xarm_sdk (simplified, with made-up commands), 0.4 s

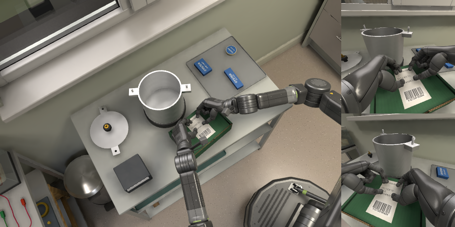R 635 -40 91, 19 59 -79, 97 -26 5, 13, tips 17 27 125, 15 66 126, 6 44 75, -10 40 66, -22 39 59. L 648 14 93, -3 -64 -77, -95 25 -17, 21, tips 17 -29 124, 24 -65 125, 7 -65 125, -10 -40 66, -21 -40 59. Base. Camera 367 349 1294, 30 -26 -92, -81 -58 -10
right.set_servo_cartesian([634.8, -40.2, 90.8, 176.6, -38.1, 77.2])
right.set_gripper_position(112)
right.move_thumb(16.8, 27.5, 124.6)
right.move_index(15.2, 66.3, 125.9)
right.move_middle(5.8, 43.9, 74.5)
right.move_ring(-10.0, 40.0, 66.0)
right.move_little(-21.5, 39.4, 59.5)
left.set_servo_cartesian([647.5, 13.6, 92.8, -167.2, -37.7, -112.7])
left.set_gripper_position(186)
left.move_thumb(17.0, -29.0, 124.4)
left.move_index(23.6, -64.9, 125.0)
left.move_middle(6.7, -65.2, 124.8)
left.move_ring(-9.6, -40.5, 66.1)
left.move_little(-21.1, -39.6, 59.1)
base.move(0.0, 0.0, 0.0)

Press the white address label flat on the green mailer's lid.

right.set_servo_cartesian([635.2, -42.6, 92.6, 183.1, -37.7, 73.1])
right.set_gripper_position(118)
right.move_thumb(14.8, 27.5, 124.5)
right.move_index(14.6, 66.9, 125.5)
right.move_middle(6.2, 43.5, 74.2)
right.move_ring(-10.1, 40.1, 65.2)
right.move_little(-21.3, 39.4, 59.6)
left.set_servo_cartesian([649.3, 15.6, 95.4, -173.8, -38.1, -108.7])
left.set_gripper_position(194)
left.move_thumb(13.6, -28.3, 124.5)
left.move_index(23.6, -65.0, 124.9)
left.move_middle(5.8, -65.6, 125.9)
left.move_ring(-9.6, -40.5, 65.6)
left.move_little(-20.8, -39.6, 59.1)
base.move(0.1, -0.1, 0.0)
